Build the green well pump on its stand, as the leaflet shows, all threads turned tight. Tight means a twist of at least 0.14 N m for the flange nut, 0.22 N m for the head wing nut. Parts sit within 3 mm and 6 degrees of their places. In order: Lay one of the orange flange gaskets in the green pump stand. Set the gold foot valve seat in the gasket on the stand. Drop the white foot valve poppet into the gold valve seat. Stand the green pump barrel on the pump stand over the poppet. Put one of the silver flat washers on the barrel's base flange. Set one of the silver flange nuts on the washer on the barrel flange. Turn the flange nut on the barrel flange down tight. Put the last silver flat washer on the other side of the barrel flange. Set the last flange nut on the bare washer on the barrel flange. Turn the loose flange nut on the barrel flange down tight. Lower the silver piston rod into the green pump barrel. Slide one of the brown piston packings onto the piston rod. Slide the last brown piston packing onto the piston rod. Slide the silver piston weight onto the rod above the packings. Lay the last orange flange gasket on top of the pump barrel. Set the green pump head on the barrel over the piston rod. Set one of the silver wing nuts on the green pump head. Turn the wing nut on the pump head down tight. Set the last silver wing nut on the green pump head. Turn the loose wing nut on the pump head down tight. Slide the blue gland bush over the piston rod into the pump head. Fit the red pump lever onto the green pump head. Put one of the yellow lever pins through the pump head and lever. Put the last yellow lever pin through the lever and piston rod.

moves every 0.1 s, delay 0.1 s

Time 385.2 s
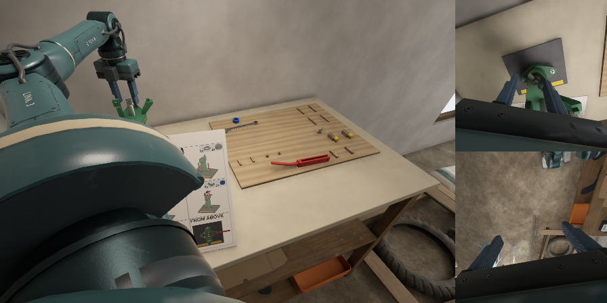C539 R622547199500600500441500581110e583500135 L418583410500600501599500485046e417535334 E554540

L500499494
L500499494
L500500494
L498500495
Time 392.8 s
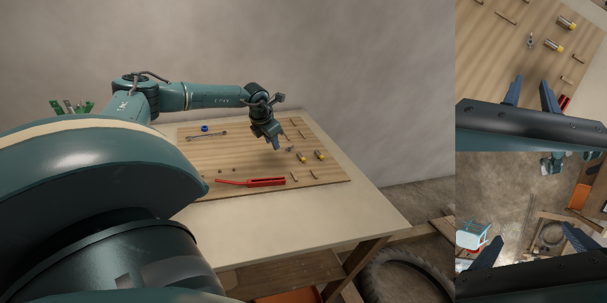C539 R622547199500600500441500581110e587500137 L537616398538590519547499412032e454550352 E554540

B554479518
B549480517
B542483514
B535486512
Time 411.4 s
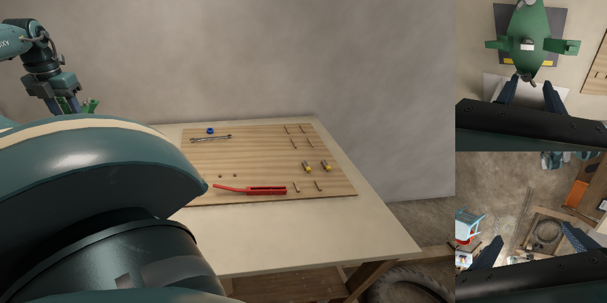C539 R622547199500600500441500581110e583500136 L389582386501600500600499496046e403524313 E554540

L522500506
L526499496e496499492
L520499480
L509500466
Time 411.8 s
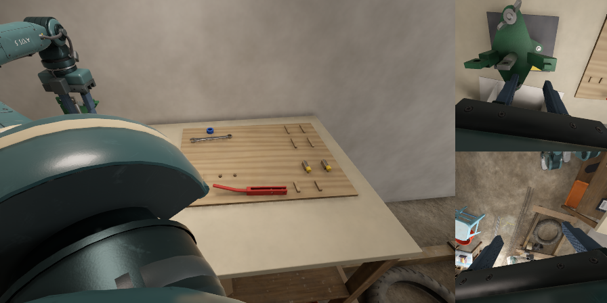C539 R622547199500600500441500581110e583500135 L397582388500600500600500496047e401523311 E554540

L496500467
L487499479
L478500494
L474501505
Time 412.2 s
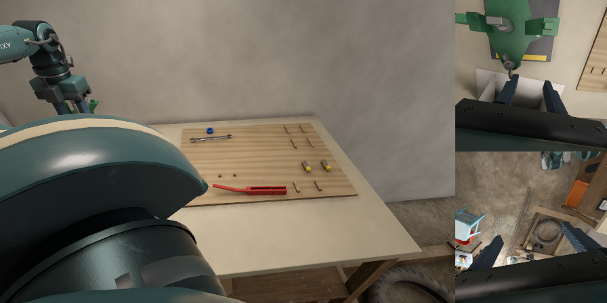C539 R622547199500600500441500581110e583500136 L395582377500600501600500495046e398521302 E554540

L480501522
L491500534
L505500532
L515501520
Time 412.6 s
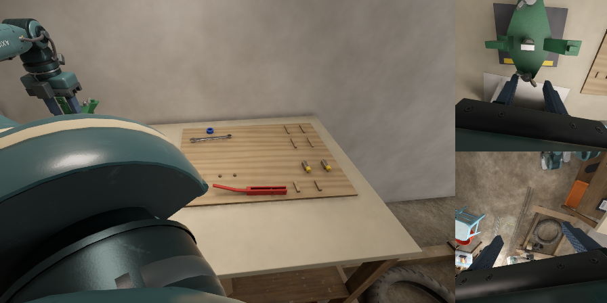C539 R622547199500600500441500581110e583500136 L388582386501600500600499496046e403524313 E554540

L522500507e501503503
L526499496
L520499480
L509500466
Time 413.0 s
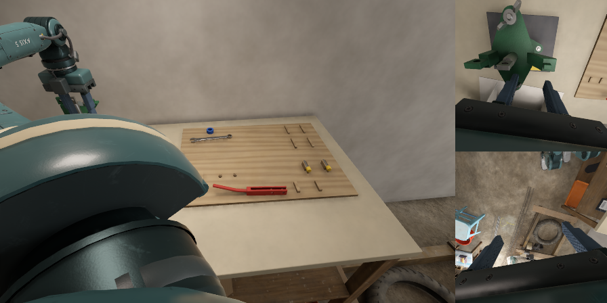C539 R623547199501600500441500581110e583500135 L397583388500600500600500496047e401523310 E554540

L496500468
L487500480
L478500494
L473500504
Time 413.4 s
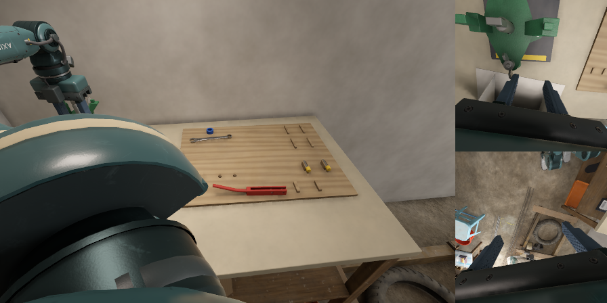C539 R622547199500600500441500581110e583500136 L395582377500600501600500495046e398522302 E554540

L479500521
L491500534
L505501532
L514501521
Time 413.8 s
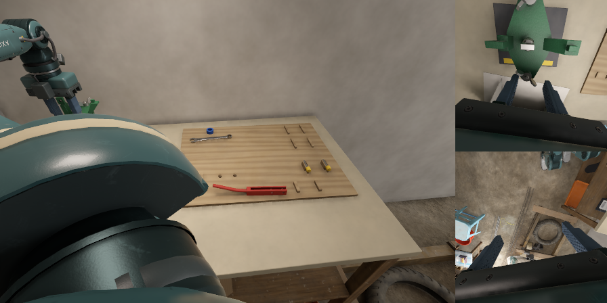C539 R622547199500600500441500581110e583500136 L389582386501600500600499496046e403524313 E554540

L522500506e501502503
L526499495
L520499479
L509500466
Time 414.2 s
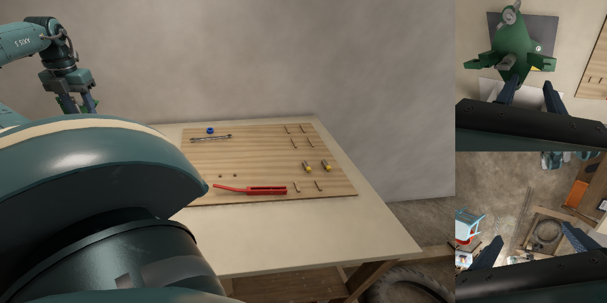C539 R622547199500600500441500581110e583500135 L397582388500600500600500496046e401523310 E554540

L495500468
L487499480
L478500494
L474501502
